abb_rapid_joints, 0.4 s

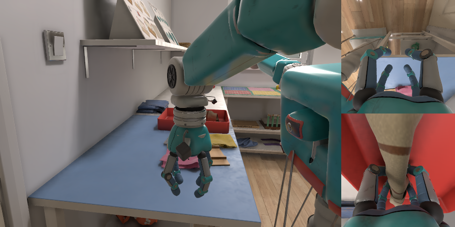R joints 100 98 -124 79 118 -54 -53, 433 -643 29, 15 -1 -99, 74 67 10, 25, tips 0 -18 121, 14 0 120, 0 20 123, -21 0 124. L joints 119 67 -108 116 -68 69 105, 424 224 120, -1 1 -100, 74 67 0, 43, tips 0 29 123, 28 0 123, 0 -28 123, -28 0 123. Torso joints 296. Base. Camera 405 646 371, 12 -96 -24, -99 -13 0
T_ROB_R: MoveAbsJ [100.0,97.8,-124.2,79.4,117.6,-54.4,-53.5], vmax, fine, tool0;
T_ROB_R: g_MoveTo 25.2;
T_ROB_R: Set_thumb [0.0,-18.4,121.0];
T_ROB_R: Set_index [14.0,0.0,120.3];
T_ROB_R: Set_middle [0.0,20.2,123.0];
T_ROB_R: Set_ring [-20.9,0.0,123.8];
T_ROB_L: MoveAbsJ [119.4,66.7,-108.0,115.8,-68.2,69.0,105.3], vmax, fine, tool0;
T_ROB_L: g_MoveTo 43.3;
T_ROB_L: Set_thumb [0.0,28.6,123.0];
T_ROB_L: Set_index [28.3,0.0,122.8];
T_ROB_L: Set_middle [0.0,-28.1,122.9];
T_ROB_L: Set_ring [-28.1,0.0,122.8];
Set_torso [296.0];
Set_base [0.0,0.0,0.0];

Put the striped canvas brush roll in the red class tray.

T_ROB_R: MoveAbsJ [97.6,94.5,-124.0,74.2,120.7,-57.2,-56.5], vmax, fine, tool0;
T_ROB_R: g_MoveTo 10.3;
T_ROB_R: Set_thumb [0.0,-13.1,119.2];
T_ROB_R: Set_index [5.2,0.0,116.2];
T_ROB_R: Set_middle [0.0,3.6,115.5];
T_ROB_R: Set_ring [-3.1,0.0,115.7];
T_ROB_L: MoveAbsJ [119.4,66.5,-108.0,115.7,-68.2,69.0,105.3], vmax, fine, tool0;
T_ROB_L: g_MoveTo 44.1;
T_ROB_L: Set_thumb [0.0,29.1,123.2];
T_ROB_L: Set_index [28.3,0.0,122.7];
T_ROB_L: Set_middle [0.0,-29.2,122.8];
T_ROB_L: Set_ring [-28.4,0.0,122.9];
Set_base [0.1,0.0,0.0];
